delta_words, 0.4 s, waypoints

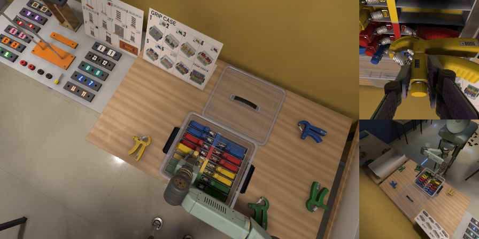R 62 881 50, 30 82 48, -89 6 45, 22. Base. Camera 1090, 0 97 24, 100 0 0

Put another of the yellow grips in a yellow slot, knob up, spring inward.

R right 1 down 56 cw 1 close 9 B500500500
